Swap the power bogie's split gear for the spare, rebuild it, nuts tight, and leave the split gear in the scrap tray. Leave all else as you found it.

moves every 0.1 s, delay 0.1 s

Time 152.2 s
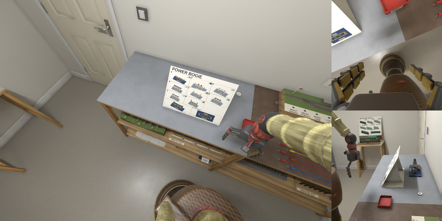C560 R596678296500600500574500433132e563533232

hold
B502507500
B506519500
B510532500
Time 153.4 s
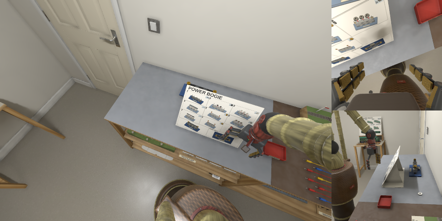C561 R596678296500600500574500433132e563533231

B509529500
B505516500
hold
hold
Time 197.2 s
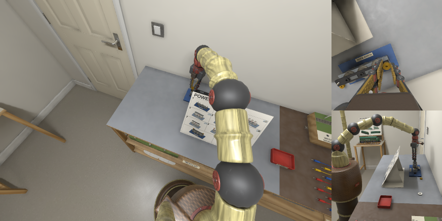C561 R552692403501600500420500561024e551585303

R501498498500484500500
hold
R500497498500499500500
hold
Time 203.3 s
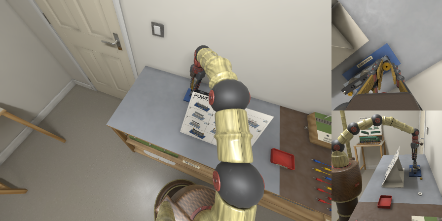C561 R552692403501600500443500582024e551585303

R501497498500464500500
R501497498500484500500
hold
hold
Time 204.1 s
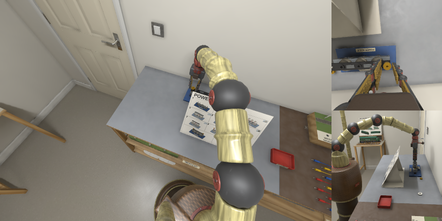C561 R552692403501600500409501541034e551585303

hold
hold
R500498498
R500498498500503500500
R499498498500523500500
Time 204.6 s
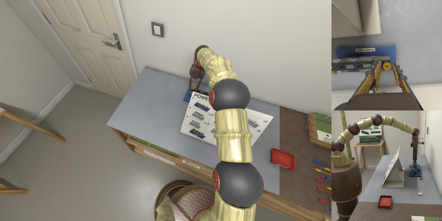C561 R552692403501600500409501541034e551585303

R499498498500545500500
R500498498500556500500
R500498498500558500500
R500498498500558500500
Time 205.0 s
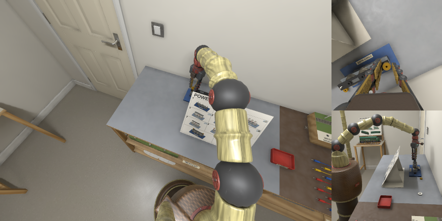C561 R552692403501600500434501575034e551585304

R500498498500558499500
R500498498500558499500
R500498498500558500500
R500498498500558500500
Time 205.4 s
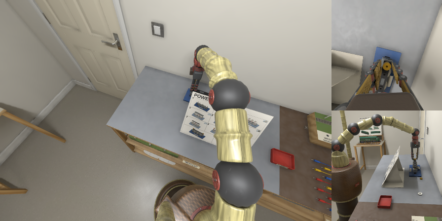C561 R552692403501600500522500598034e551585304

R501498498500558500500
R500498498500557499500
R500498498500557499500
R499498499500558500500
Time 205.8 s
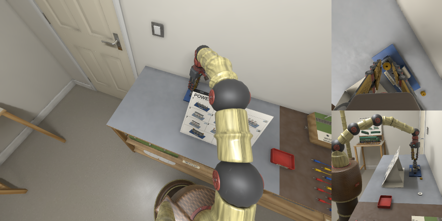C561 R552692403501600500587500549034e551585304

R500498499500558500500
R501498498500558500500
R500498498500558499500
R500498498500558499500
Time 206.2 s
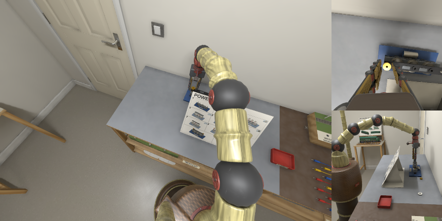C561 R552692403500600500597499478034e551585304

R500498498501558500500
R500498498501558500500
R500498498500558500500
R500498498500558500500
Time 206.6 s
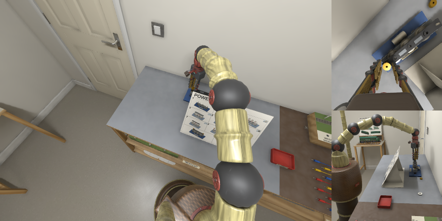C561 R552693403501600500538500408034e551585303

R500498498500558500500
R500498498500558500500
R500497498500558499500
R500498498500558499500
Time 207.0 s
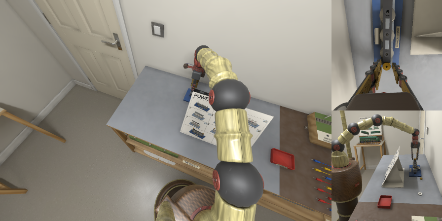C561 R552693403500600500466500406034e551585304

R499498499501554500482
R500498498501536500500
R501497498500512500500
R500497498500481500500
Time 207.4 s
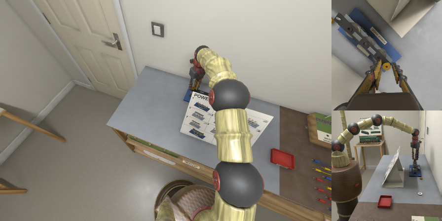C561 R552693403500600500409500458034e551585303

R500498499500456500500
R500498498500444500500
R500498498500442500500
R500498498500442501500
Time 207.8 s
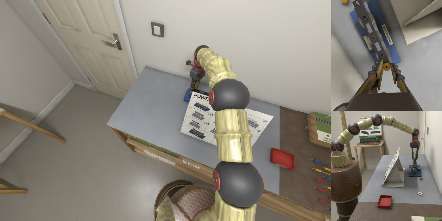C561 R552692403501600500430500429025e551585304

R500498498500442501500
R500498498500442501500
R500498498500442500500
R500498498500442500500
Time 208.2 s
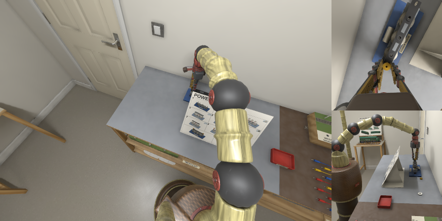C561 R552692403501600500517500401024e551585303

R500498498500442500500
R500498498500442501500
R500498498500442501500
R500498498500442501500
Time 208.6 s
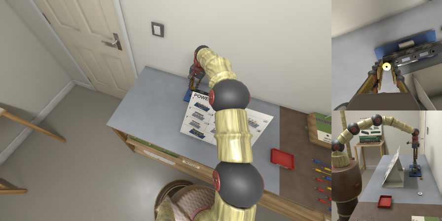C561 R552692403501600500585499447024e551585303

R499498498500442500500
R499498498500442500500
R500498498500442501500
R500498498500442501500
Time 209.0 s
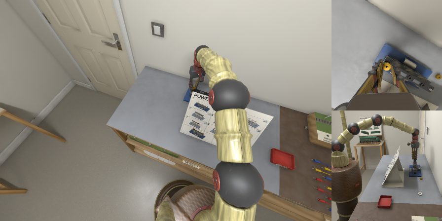C561 R552692403501600500596499528024e551585303

R500498498500442501500
R500498498500442500500
R500498498500442500500
R500498498500442500500
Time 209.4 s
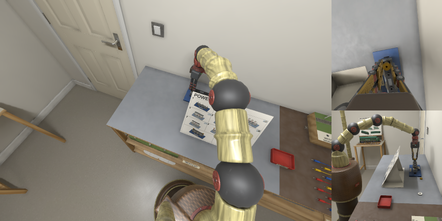C561 R552692403501600500543499590024e551585303

R500498498500442500500
R500498498500442500500
R500498498500442500500
R500498498500442500500
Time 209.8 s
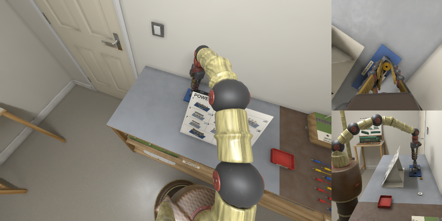C561 R552692403501600500462500592024e551585303

R500498498500445500510
R500498498500463500509
R500498498500484500500
hold
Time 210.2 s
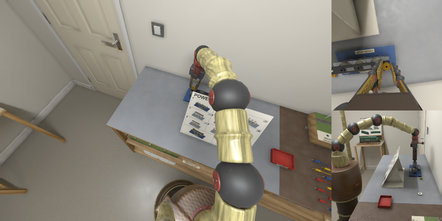C561 R552692403501600500410501544024e551585303

hold
R500497498500500500500
hold
hold
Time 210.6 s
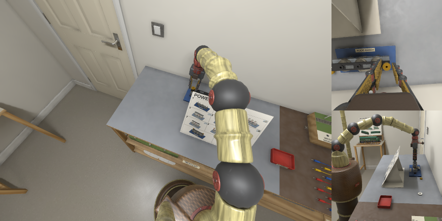C561 R552692403501600500409501541033e551585303

hold
R500498499500523500500
R501498499500547500500
R501498499500557500500
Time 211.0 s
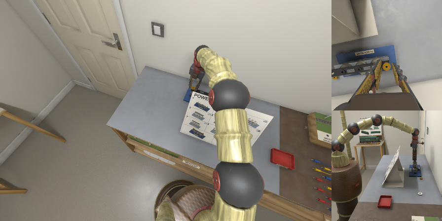C561 R552692403501600500414501551033e551585303

R500498498500558500500
R500498498500558500500
R500498498500558499500
R500498499500558499500
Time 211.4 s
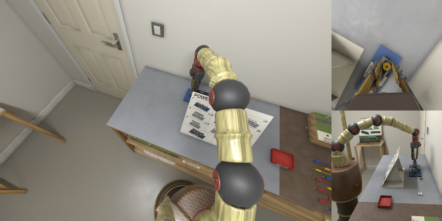C561 R552692403500600500480500598033e551585303

R499498498500558500500
R500498498500558500500
R501498498500558499500
R500498498500558499500
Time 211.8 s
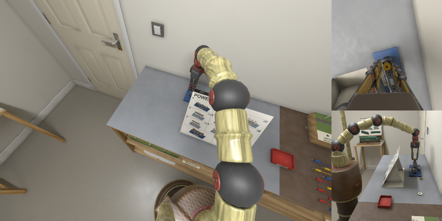C561 R552692403500600500560500580033e551585303

R499498498500558500500
R500498498500558500500
R501498498500558500500
R500498498500558499500
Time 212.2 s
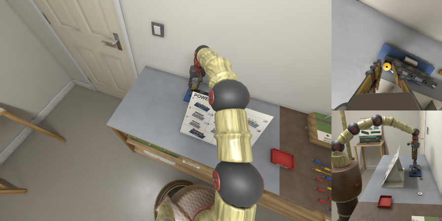C561 R552693403500600499600500498033e551586304

R500497498500558499500
R500498499501558500500
R500498498501558500500
R500498498500558500500
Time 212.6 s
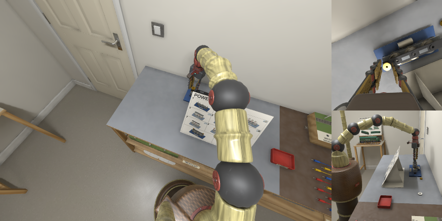C561 R552693403501600500565500424033e551585303

R500497498500557500500
R500498498500557500500
R500498498500558500500
R500498498500558499500
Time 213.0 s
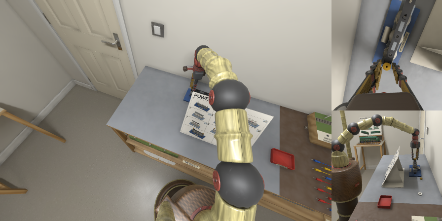C561 R552692403500600500487500401033e551585303

R500498498500558499500
R500498498500558500500
R500498498501554500483
R500498499501536500500
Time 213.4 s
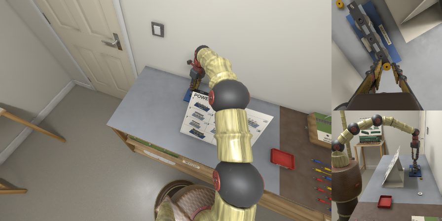C561 R552693403500600500418500443033e551586304

R499498499500512500500
R500498498500481500500
R500498498500456500500
R500497498500444500500
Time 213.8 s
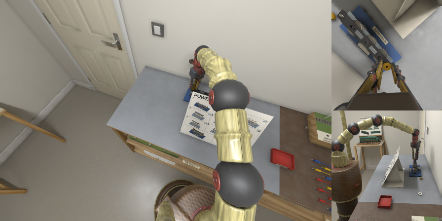C561 R552693403500600500417500444025e551586303

R501497498500442500500
R501497498500442501500
R501497498500442501500
R501497499500442500490
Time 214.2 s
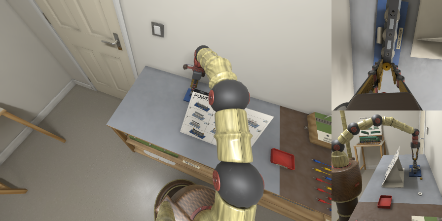C561 R552693403500600500486500401024e551586304

R500497499500442500500
R500497499500442501500
R500497499500442501500
R500497499501442500500
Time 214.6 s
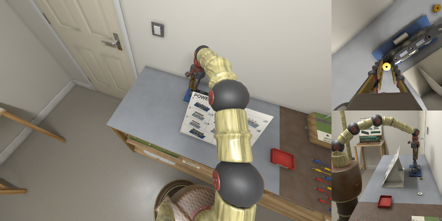C561 R552693403500600499564499424023e551586304

R500497499501442500500
R500497499500442501500
R500497499500442501500
R500497499500442501500
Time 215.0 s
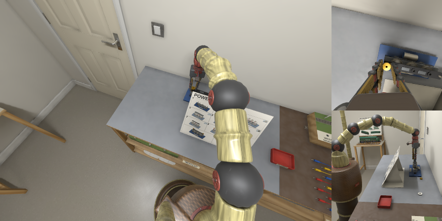C561 R552693403501600499599499487023e551586304

R500497499501442501500
R500497499501442501500
R500497498500442501500
R500497498500442500500
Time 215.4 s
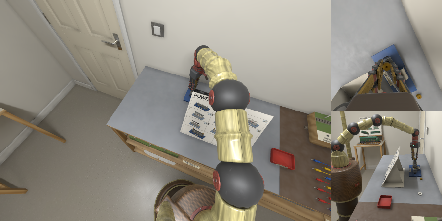C561 R552693403501600500569500573023e551586304

R499497498500442500500
R500497498500442501500
R500497498500442501500
R500497498500442500500
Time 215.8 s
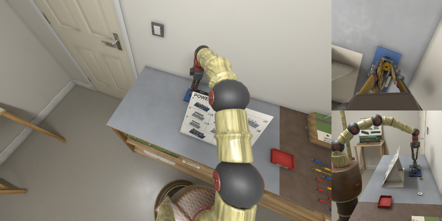C561 R552693403500600500492500600023e551585303

R500497498500442500500
R500497498500442500500
R500497498500446500510
R500497498500464500500
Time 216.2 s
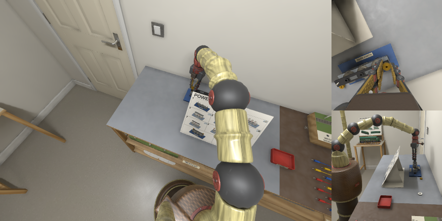C561 R552693403501600500420501561023e551585303

R500497498500484500500
hold
R500497498500499500500
hold
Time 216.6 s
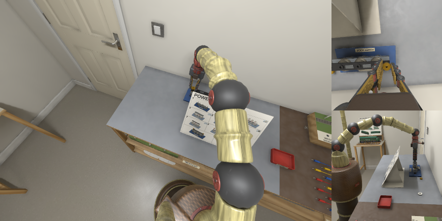C561 R552692403501600500409501540027e551585303

hold
hold
hold
hold
R500497498500524500500
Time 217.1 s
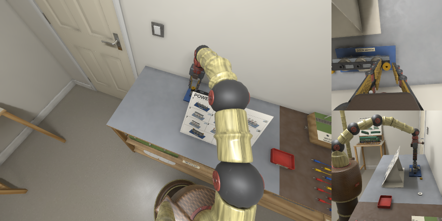C561 R552692403501600500408501540033e551585303

R500497498500547500500
R501497498500557500500
R501498498500558500500
R500498498500558500500
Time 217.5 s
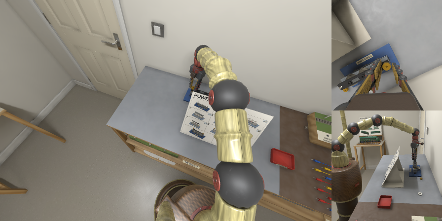C561 R552692403500600500442501581033e551585303

R499498498500558499500
R500498498500558499500
R500498498500558499500
R500498498500558500500
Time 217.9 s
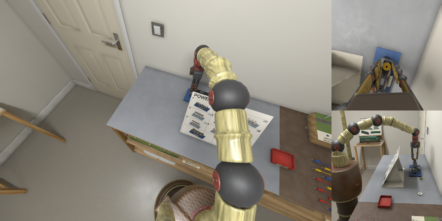C561 R552692403501600500522500598033e551585303

R500498498500558500500
R500498498500558500500
R500498498500558500500
R500498498500558499500
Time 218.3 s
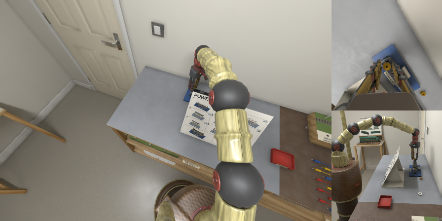C561 R552692403500600500582500557033e551585303

R500498498500558499500
R500498498500557500500
R500498498500558500500
R501498498500558500500
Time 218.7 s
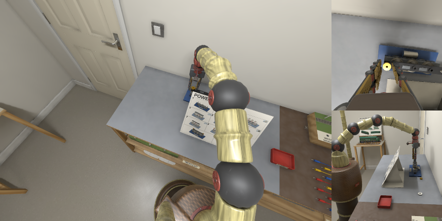C561 R552692403501600500595499467033e551585303

R500498498500558499500
R500498498500558499500
R499498498501558500500
R500498498501558500500
